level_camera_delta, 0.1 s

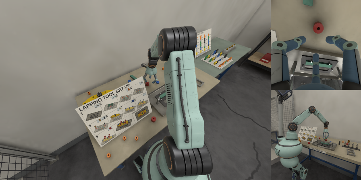R 127 601 619, 1 100 1, 94 -1 33, 56, tips 0 -36 146, 31 18 147, -31 18 147. Base. Camera 694, 0 77 64, 100 0 0

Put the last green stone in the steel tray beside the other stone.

R472500520500518501501t500500500i500500500m500500500
